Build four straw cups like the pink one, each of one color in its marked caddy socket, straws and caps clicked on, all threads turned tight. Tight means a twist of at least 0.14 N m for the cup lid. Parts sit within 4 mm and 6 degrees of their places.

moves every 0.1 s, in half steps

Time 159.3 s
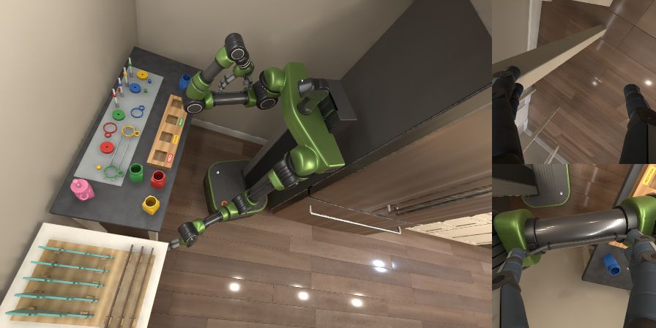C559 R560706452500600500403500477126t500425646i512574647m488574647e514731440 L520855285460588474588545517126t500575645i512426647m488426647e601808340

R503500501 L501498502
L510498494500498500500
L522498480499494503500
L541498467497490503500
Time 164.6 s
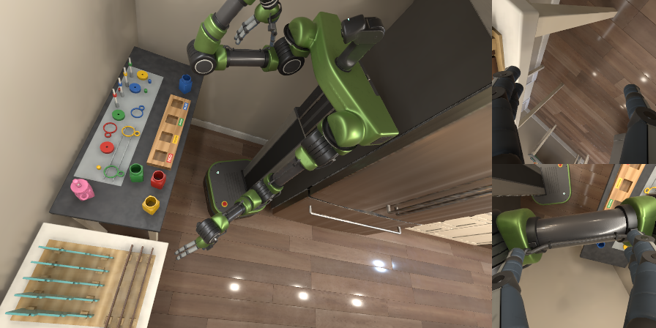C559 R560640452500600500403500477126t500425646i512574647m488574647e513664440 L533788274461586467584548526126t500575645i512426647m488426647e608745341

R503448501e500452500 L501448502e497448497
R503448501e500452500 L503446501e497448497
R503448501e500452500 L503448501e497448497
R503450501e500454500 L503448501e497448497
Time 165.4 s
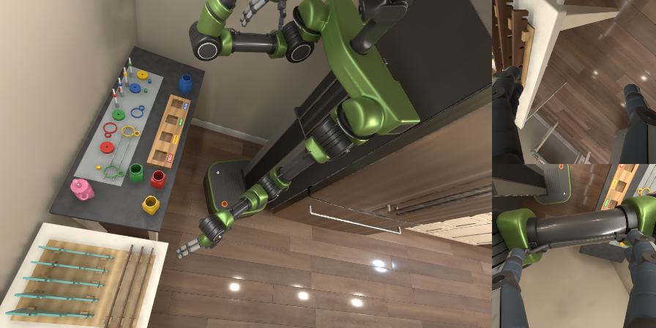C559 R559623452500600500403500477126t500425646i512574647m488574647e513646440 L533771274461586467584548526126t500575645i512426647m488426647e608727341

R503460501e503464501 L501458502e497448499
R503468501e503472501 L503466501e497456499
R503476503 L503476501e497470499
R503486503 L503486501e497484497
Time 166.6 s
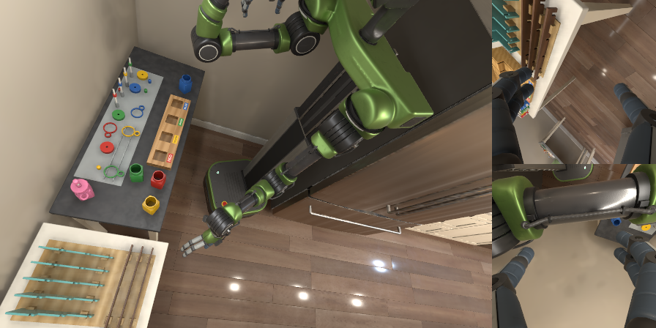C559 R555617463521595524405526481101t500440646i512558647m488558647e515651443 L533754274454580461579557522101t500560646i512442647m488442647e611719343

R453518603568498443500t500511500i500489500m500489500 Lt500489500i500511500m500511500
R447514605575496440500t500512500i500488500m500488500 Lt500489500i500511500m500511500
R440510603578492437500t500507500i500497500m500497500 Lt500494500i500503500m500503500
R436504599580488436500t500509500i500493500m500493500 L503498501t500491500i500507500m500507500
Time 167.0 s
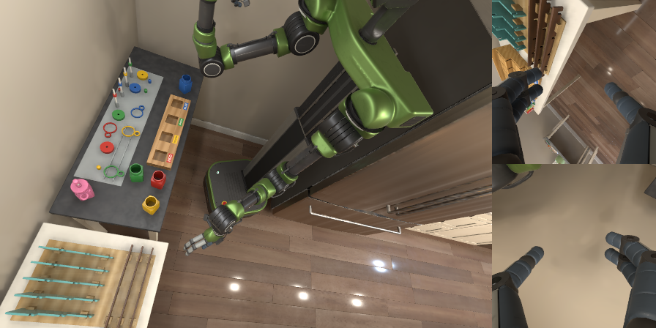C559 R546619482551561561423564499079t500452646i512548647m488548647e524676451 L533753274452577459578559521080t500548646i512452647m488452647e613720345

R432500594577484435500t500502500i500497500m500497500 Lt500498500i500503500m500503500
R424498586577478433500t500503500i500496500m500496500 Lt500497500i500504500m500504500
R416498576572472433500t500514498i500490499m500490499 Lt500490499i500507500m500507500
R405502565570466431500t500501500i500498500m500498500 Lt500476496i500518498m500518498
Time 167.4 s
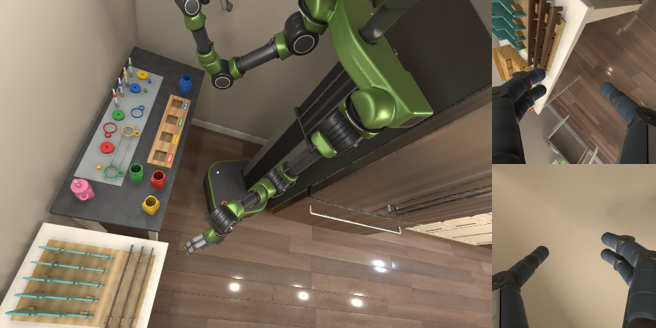C559 R534618496556511582449583523067t500458645i512542647m488542647e541698459 L533753274452577459578559521069t500543646i512456647m488456647e613720345

R397506554563462430500 Lt500494499i500505499m500505499
R389514540556456428500 Lt500509501i500495500m500495500
R383524531547454430500
R380538522538452429500
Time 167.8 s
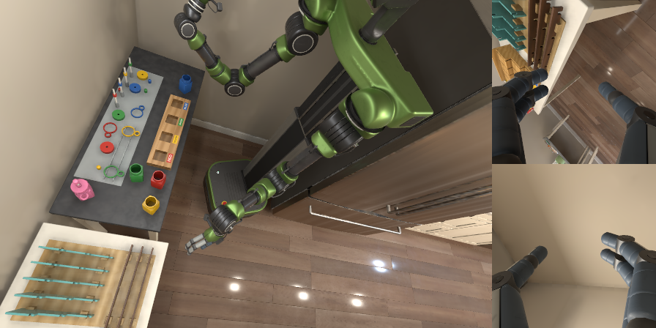C559 R513619504528461588478586545069t500456646i512542647m488542647e560711464 L533753274452577459578559521065t500541646i512459647m488459647e613720345

R379550516532454429500 Lt500503500
R381564510523454428500
R384578507517456429500
R393592506508458428500
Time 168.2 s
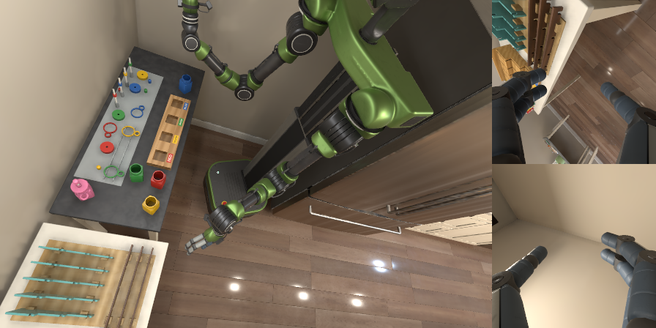C559 R488631507477445580504582557069t500456646i512542647m488542647e575718467 L533753274452577459578559521070t500544646i512457647m488457647e613720345

R401604505502460428500
R413614504495464429500
R424624504492468430500
R438632505485470431500
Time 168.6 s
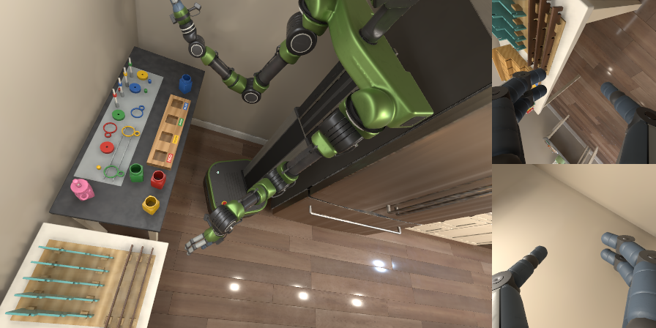C559 R471653507440466572527577558069t500456646i512542647m488542647e586720467 L533753274452577459578559521070t500544646i512457647m488457647e613720345

R451634507482474432500
R469620504480478439500
R483604500481484447500
R492592501482486455500
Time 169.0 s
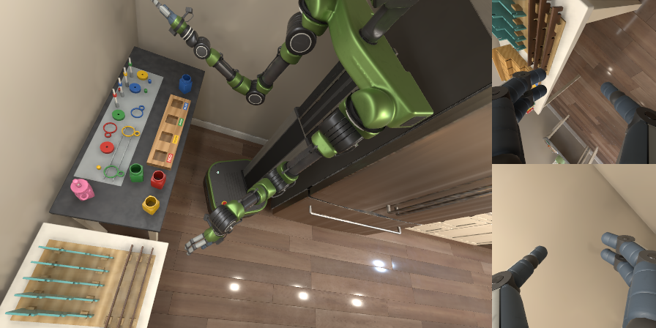C559 R464675508424499565546570555069t500456646i512542647m488542647e593721467 L533753274452577459578559521070t500544646i512457647m488457647e613720345

R500600500478488451500
R509618496473488442500
R526630490465488434500
R541634484461488429500
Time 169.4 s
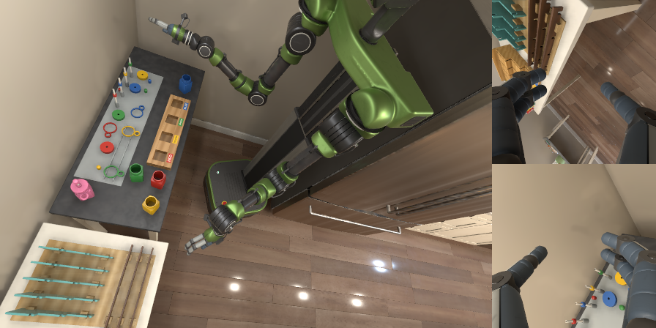C559 R466698506426537556566559547069t500456646i512542647m488542647e596722466 L533753274452577459578559521070t500544646i512457647m488457647e613720345

R558624473459486428500
R573614460458486426500
R586596446458484426500
R596578434458482426500
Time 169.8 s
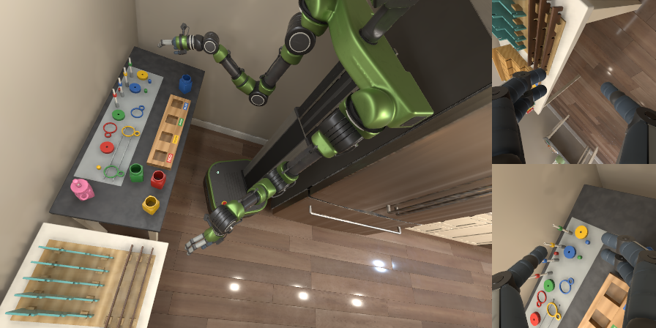C559 R479718498448577536583537542069t500456646i512543647m488543647e597722466 L533753274452577459578559521070t500544646i512457647m488457647e613720345

R606552426459476430500
R615530420462472431500
R615510422469468437500
R609494429473466444500
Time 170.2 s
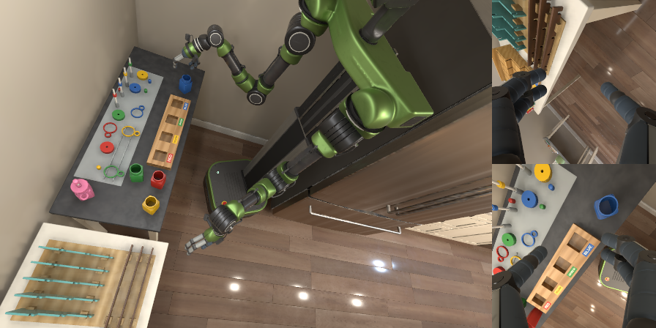C559 R500725484480597511585512551069t500456646i512543647m488543647e595722467 L533753274452577459578559521070t500544646i512457647m488457647e613720345

R595484441480466454500
R579478456486468465500
R554482472490476476500
R529488486
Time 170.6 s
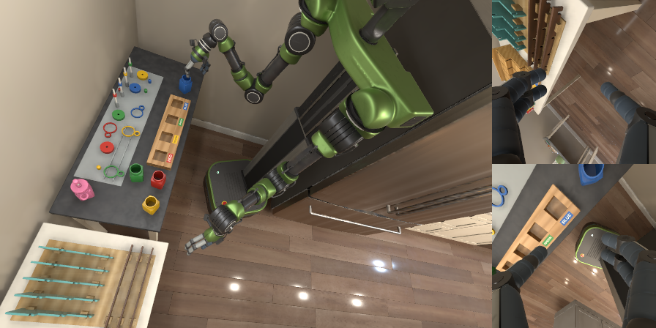C559 R513722476499600501577501564069t500456646i512543647m488543647e592721468 L533753274452577459578559521070t500544646i512457647m488457647e613720345

hold
hold
hold
hold
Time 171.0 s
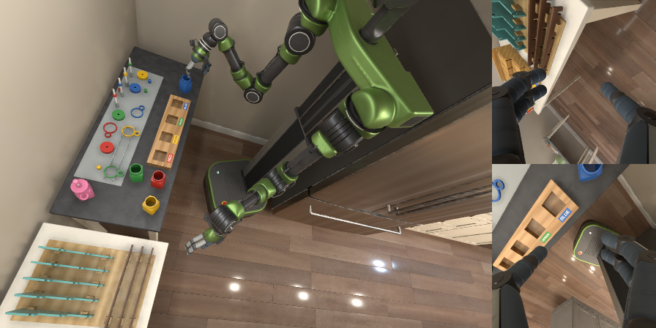C559 R514721476500600500576500565069t500456646i512543647m488543647e591721469 L533753274452577459578559521070t500544646i512457647m488457647e613720345

B503500498
B510501491
B520503482
B530504473
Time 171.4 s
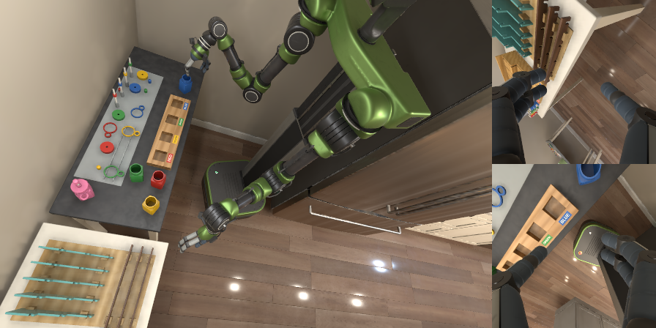C559 R512721478499600500578501562069t500456646i512543647m488543647e588721468 L524752276450577460578560518070t500544646i512457647m488457647e607720344

B539504466
B546504461
B551505456
B553505453
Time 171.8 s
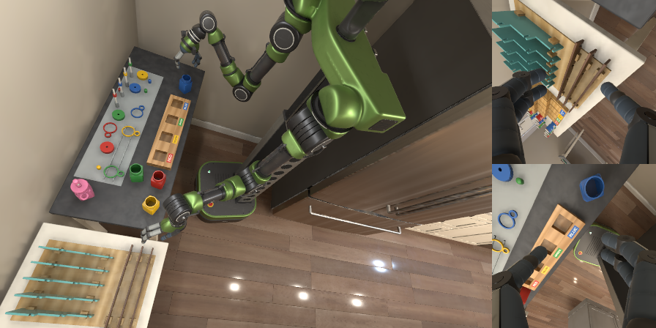C559 R499721487500600500585500552069t500456646i512543647m488543647e576721468 L486753285446577467580559508070t500544646i512457647m488457647e581720342

B554505451
B554504452
B551504455
R503500503 B546504459
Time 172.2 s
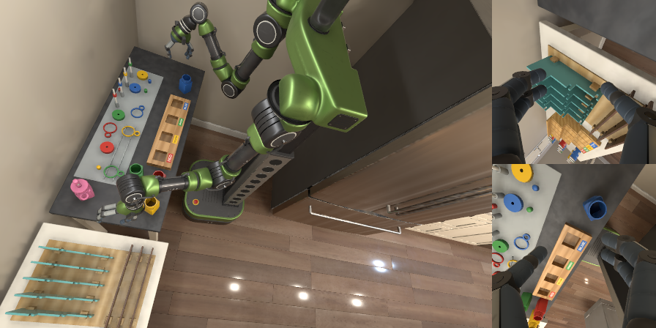C559 R489722499500600500592500540069t500456646i512543647m488543647e562721469 L448753301442577475580559497070t500544646i512457647m488457647e549720344

B540504464
B533504471
B524503480
B513502488
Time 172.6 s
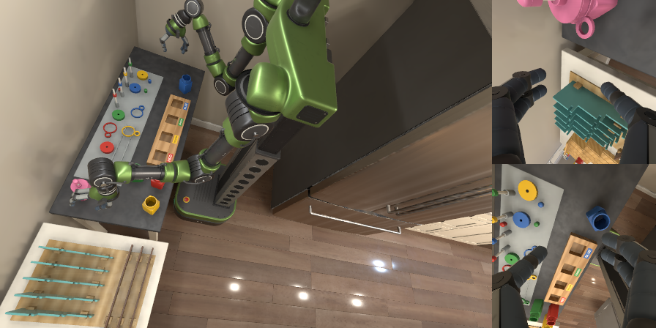C559 R483722506500600500595500533069t500456646i512543647m488543647e553721471 L428753311440577479580559491070t500544646i512457647m488457647e529720347

hold
hold
hold
hold
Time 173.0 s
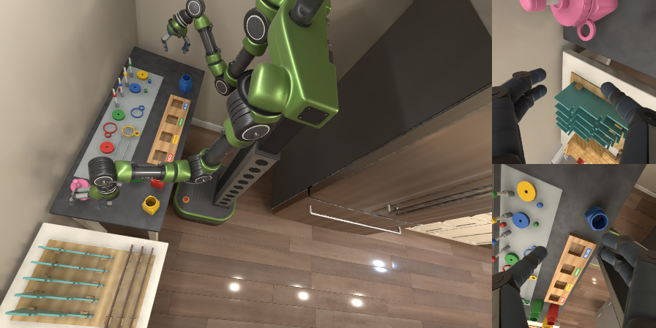C559 R485721506499600500595500532069t500456646i512543647m488543647e553721471 L428753312440577480580560490070t500544646i512457647m488457647e527720348

hold
hold
hold
hold
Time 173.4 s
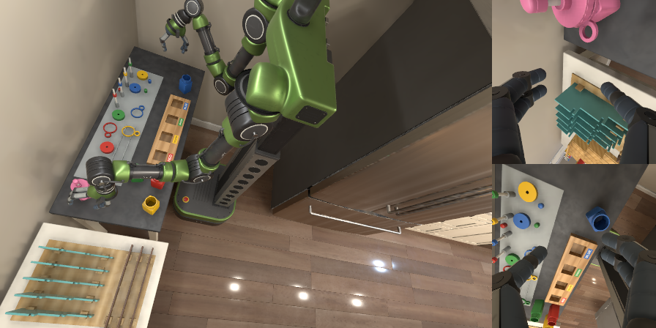C559 R483722506500600500595500532069t500456646i512543647m488543647e552721471 L426753312440577480580559490070t500544646i512457647m488457647e527720347

hold
hold
hold
hold
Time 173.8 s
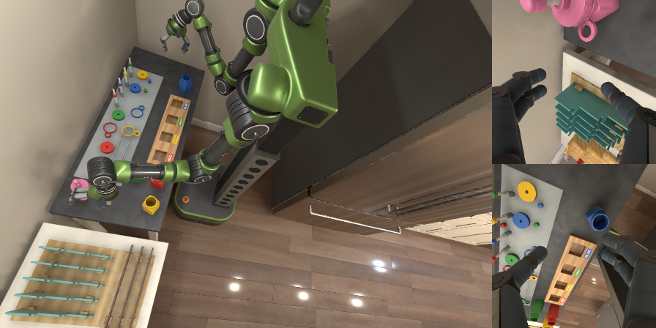C559 R484721506500600500595500532069t500456646i512543647m488543647e553721471 L427753312440577480580560490070t500544646i512457647m488457647e527720347

R506522500t500505500i500495500m500495500
R513546499
R523578499i500495500m500495500
R532600500t500504500
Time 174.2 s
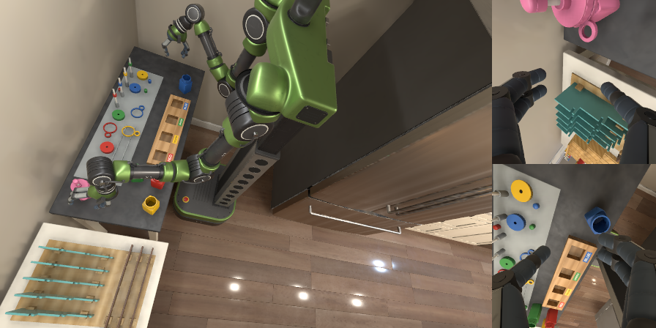C559 R486731506500600500595500532060t500461646i512538647m488538647e557722467 L426753312440577480580559490070t500544646i512457647m488457647e527720347

R551610499501498497500t500516497i500488498m500488498
R568610499t500506499i500495499m500495499
R571606500501498497500t500498500i500501500m500501500
R560602500501498497500
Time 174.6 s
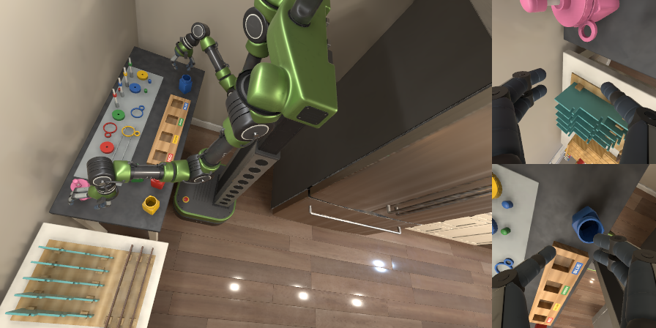C559 R497750506501600500594499533050t500466645i512533646m488533646e570722456 L427753312440577480580559490070t500544646i512457647m488457647e527720347

R537588500t500495501
R519570499
R506542500
hold
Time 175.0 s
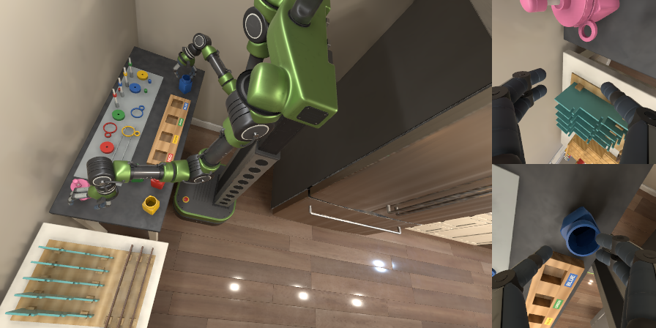C559 R500762506502600500594498533055t500463646i512536646m488536646e574721451 L426753312440577480580559490070t500544646i512457647m488457647e527720347

R503504501
hold
hold
hold
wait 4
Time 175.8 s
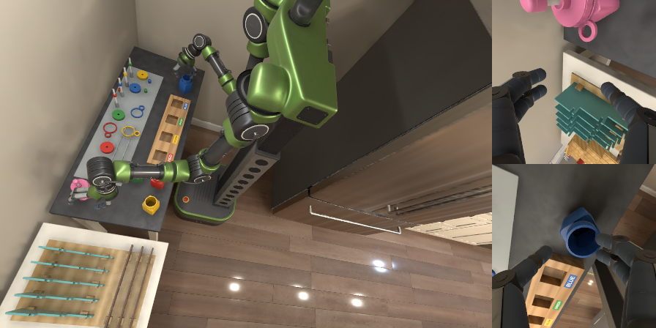C559 R500762506502600501594498533055t500463646i512536646m488536646e575721451 L426753312440577480580559490070t500544646i512457647m488457647e527720347

R504516500
R507536502
R509552501
R506566500
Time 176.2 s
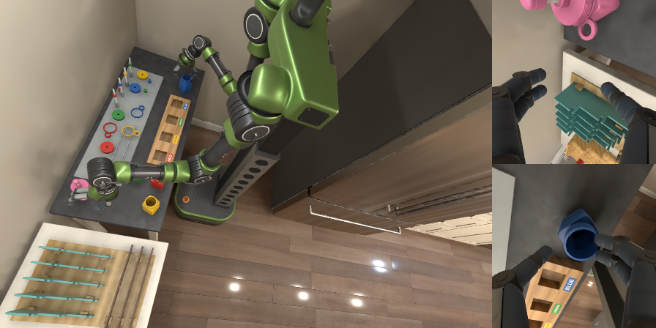C559 R501764507503600503594496533054t500463646i512534644m488534644e575720450 L427753312440577480580560490070t500544646i512457647m488457647e527720347

R504574499
R498504507500500500500i500502504m500502504
Ri500503506m500503506
Ri500504506m500504506
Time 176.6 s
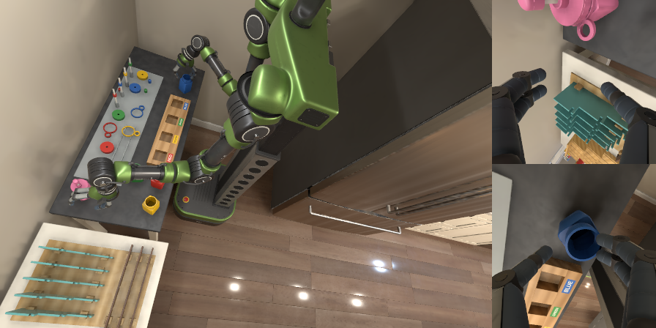C559 R500764507506600505594492533056t500463646i512536646m488536645e574721452 L427753312440577480580560490070t500544646i512457647m488457647e527720347

Ri500502503
hold
R506510498i500498501m500497502
R504508499i500498500
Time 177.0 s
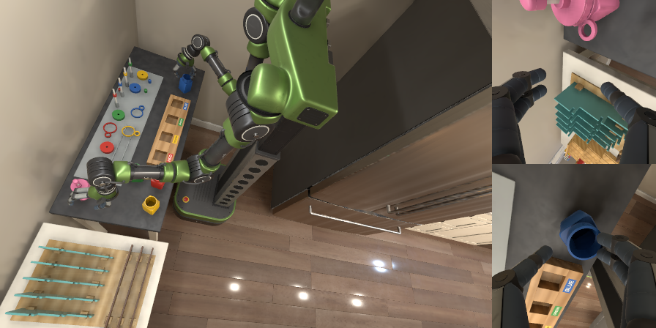C559 R500763507505600504594494533056t500463646i512536648m488537648e574721451 L427753312440577480580560490070t500544646i512457647m488457647e527720347

Rm500498501
R503506501i500500499m500499500
R503504501497500503500i500500499
R503502501i500500499
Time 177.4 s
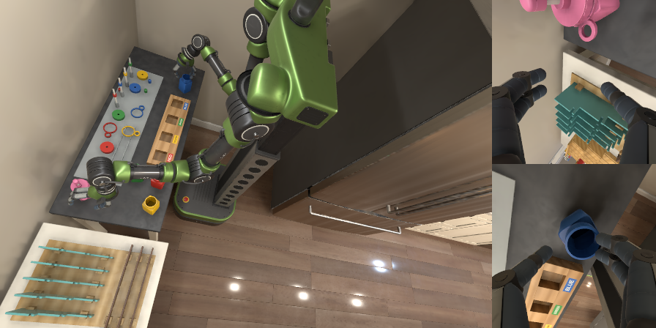C559 R500763507505600503594494533055t500463646i512536648m488535648e574721451 L426753312440577480580559490070t500544646i512457647m488457647e527720347

R503500501i500500499
R504498500t500504500i500496499m500495499
Rt500505500i500494499m500493499
R502500499t500505500
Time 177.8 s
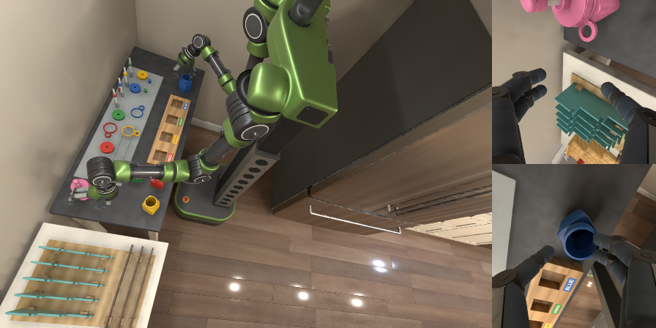C559 R500763507504600503594495533049t500466646i512533647m488531647e574721451 L426753312440577480580559490070t500544646i512457647m488457647e527720347

Rt500505500i500495500m500494500
Rt500505500i500495500m500495500
Rt500506500i500495500m500494500
Rt500506500i500495500m500494500
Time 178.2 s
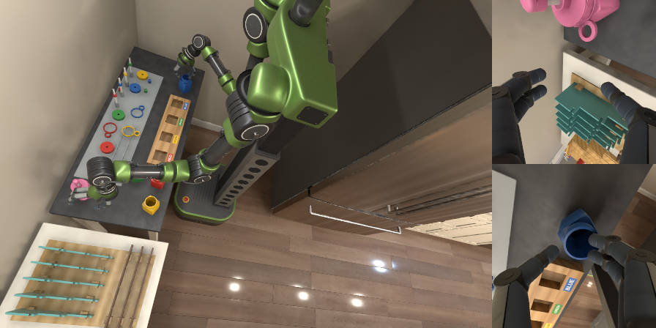C559 R500763507504600503594496533035t500473646i512526646m488524647e574721451 L427753312440577480580559490070t500544646i512457647m488457647e527720347

Rt500506500i500496500m500494500
Rt500506500i500496500m500494500
Rt500506500i500496500m500494500
Rt500506500i500496500m500494500
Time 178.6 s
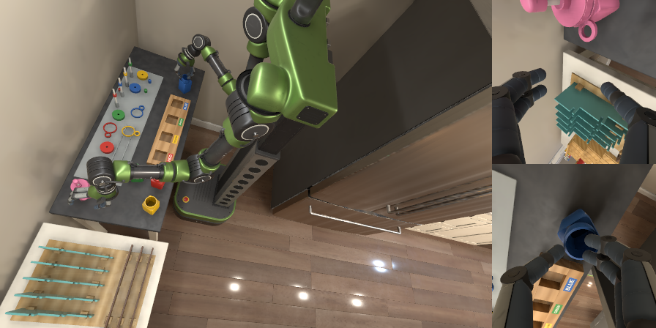C559 R500763507504600503594496533022t500480646i512521646m488517647e574721451 L426753312440577480580559490070t500544646i512457647m488457647e527720347

Rt500506500i500496500m500494500
Rt500506500i500496501m500494500
Rt500506500i500496501m500494500
Rt500506500i500495500m500494500
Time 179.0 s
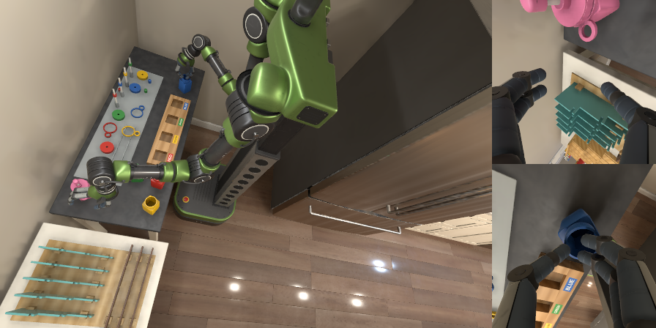C559 R500763507504600503594496533011t500486646i512517647m488511647e574721451 L427753312440577480580559490070t500544646i512457647m488457647e527720347

Rt500506500i500494500m500494500
Rt500506500i500494500m500494500
Rt500505500i500494500
Ri500494499
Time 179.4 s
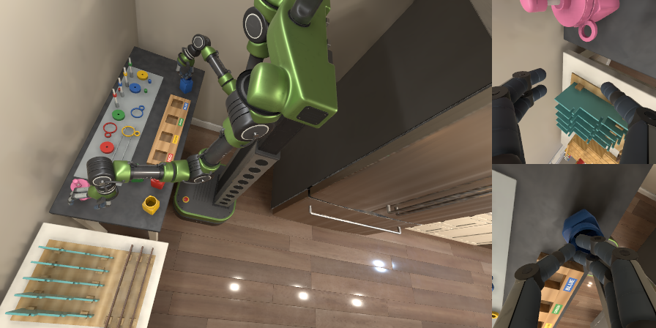C559 R500763507504600503594496533000t500494646i512510647m488505648e574721451 L426753312440577480580559490070t500544646i512457647m488457647e527720347

Ri500494499
Rt500503498i500498499m500496498
Rt500506497i500498498m500494497
Rt500503498i500500499m500497498
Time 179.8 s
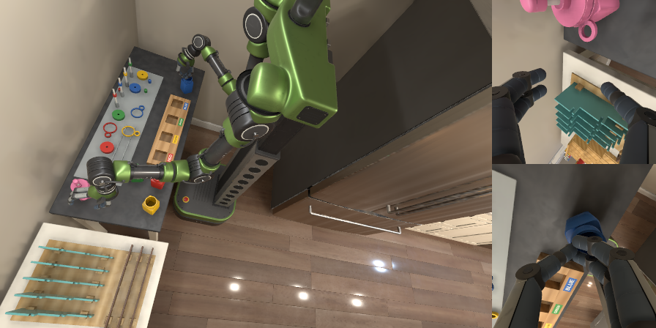C559 R500763507504600503594496533000t500495645i512506646m488504647e574721451 L426753312440577480580559490070t500544646i512457647m488457647e527720347

Rt500504498i500499499m500495498
Rt500503499i500499500m500497499
Rt500495500i500506501m500505500
Rt500478502i500520502m500521501
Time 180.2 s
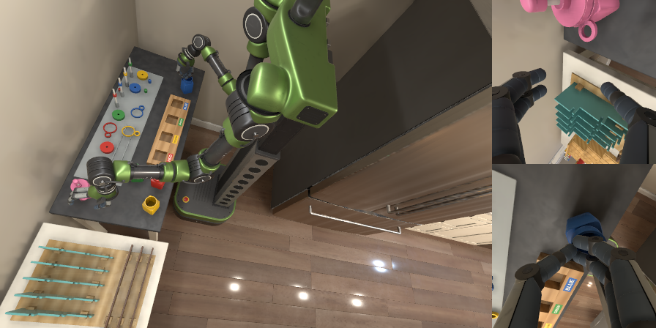C559 R500763507504600503594496533000t500495645i512507646m488505647e574721451 L426753312440577480580559490070t500544646i512457647m488457647e527720347

Rt500468501i500530501m500528500
Rt500471500m500529500
Ri500517499
Rt500492499
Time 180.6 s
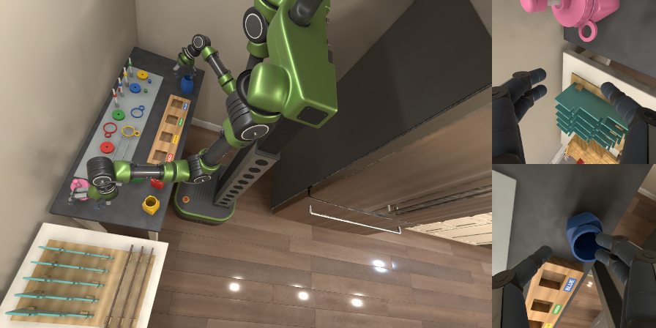C559 R500763507504600503594496533055t500463646i512536647m488535647e575721451 L426753312440577480580559490070t500544646i512457647m488457647e527720347

hold
Ri500501500
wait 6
R506500498498500501500
R509500494497498503500
hold
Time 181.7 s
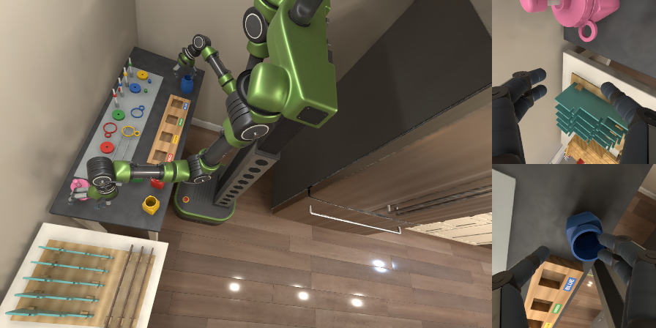C559 R501763507503600502594496533062t500460645i512539646m488538647e575721450 L426753312440577480580559490070t500544646i512457647m488457647e527720347

R505500496497500503500
Rm500501500
hold
hold
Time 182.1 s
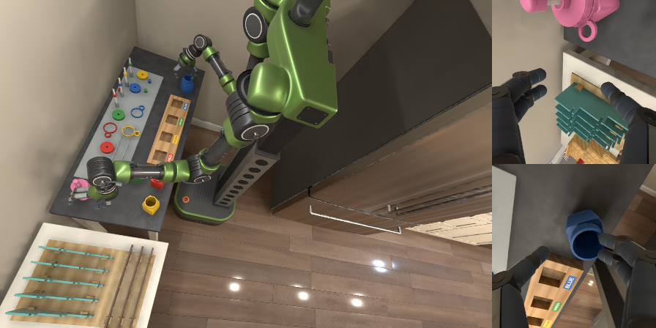C559 R501763506502600501594498533062t500460645i512539646m488539647e575721450 L427753312440577480580559490070t500544646i512457647m488457647e527720347

R513502499t500501500i500499500m500499500
R520504496t500505500i500496500m500496500
R520504496t500507500i500495500m500495500
Rt500508499i500494500m500494500
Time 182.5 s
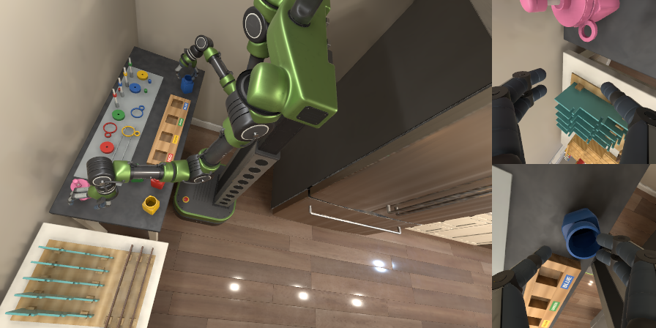C559 R503763506502600501594498533054t500464645i512535646m488535646e576720448 L426753312440577480580559490070t500544646i512457647m488457647e527720347

Rt500499500i500501500m500501500
Ri500502501
Ri500503501
R503506501i500503501
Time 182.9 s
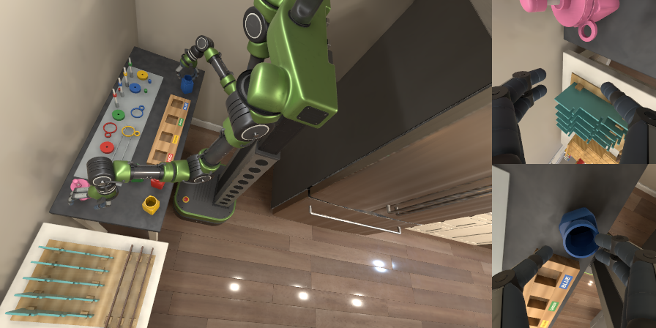C559 R503763506502600501594498533054t500463645i512534646m488535646e576720448 L426753312440577480580559490070t500544646i512457647m488457647e527720347

R503520503i500503501
R502538506497500499500
R501554504i500504502 L503498501
R501568504i500503503
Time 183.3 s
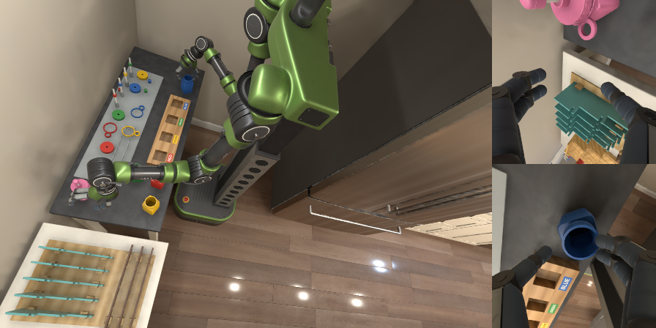C559 R504765506504600502594496533055t500463645i512534642m488536646e576720449 L427753311440577480580560490070t500544646i512457647m488457647e527720347

R501574504i500504506
R500574504493498505500i500505509
R495506509500500500500i500505513 L495500509
Ri500505516
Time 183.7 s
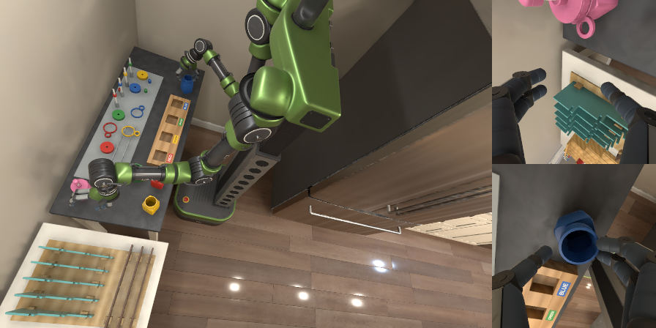C559 R504766506507600506594492532055t500463645i512533638m488536646e576720449 L428753311440577480580560490070t500544646i512457647m488457647e527720348

Ri500507514
Ri500502508
Ri500495505
Ri500489502m500492500
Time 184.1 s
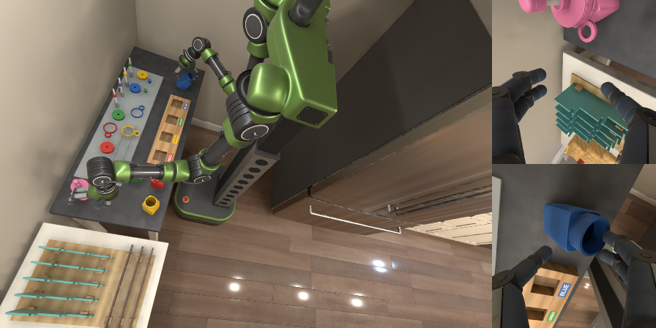C559 R503767508508600505594491532060t500463645i512543652m488538646e576721450 L426753312440577480580559490070t500544646i512457647m488457647e527720347

R504498499496500506500i500494497m500498500
R504496499i500497495
hold
hold
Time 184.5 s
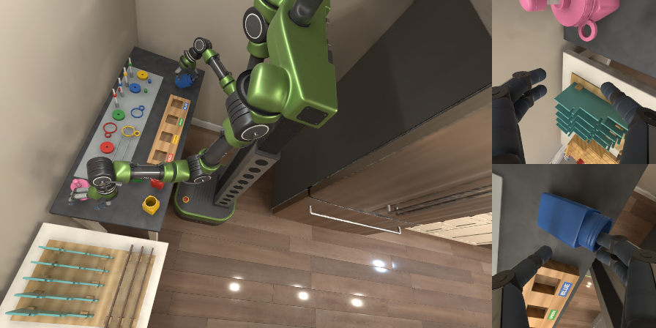C559 R503767507505600503594494532056t500463645i512536648m488536647e576720449 L427753312440577480580559490070t500544646i512457647m488457647e527720347

hold
Rt500505500i500494499m500495500
Ri500495499
Rt500505500i500495500m500495500
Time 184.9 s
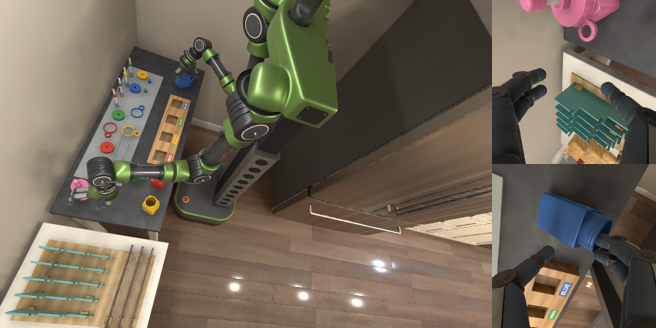C559 R503767507505600503594494532049t500467645i512532646m488532647e576720449 L427753312440577480580559490070t500544646i512457647m488457647e527720347

Rt500505500i500495500m500495500
Rt500505500i500495500m500495500
Rt500505500i500495500m500495500
Rt500505500i500495500m500495500
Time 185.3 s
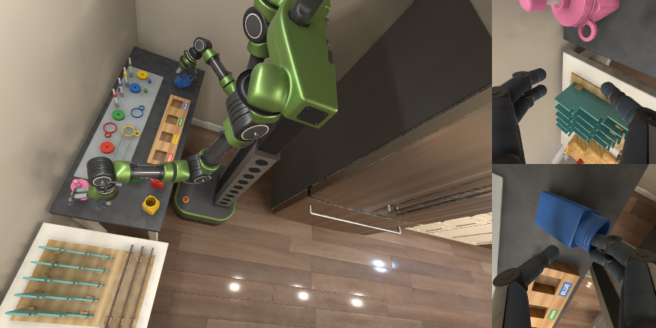C559 R503767507505600503594494532038t500472645i512527647m488527647e576720449 L427753312440577480580559490070t500544646i512457647m488457647e527720347

Rt500505500i500495500m500495500
Rt500505500i500495500m500495500
Rt500505500i500495500m500495500
Rt500505500i500495500m500495500
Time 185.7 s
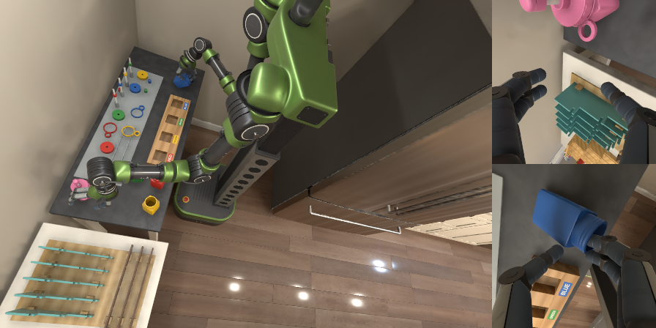C559 R503767507505600503594494532026t500479645i512522647m488521647e576720449 L427753312440577480580559490070t500544646i512457647m488457647e527720347

Rt500505500i500495500m500495500
Rt500505500i500495500m500499500
Rt500502499i500499499m500499499
Rt500505498i500497499m500496499
Rt500507497i500494498m500493498
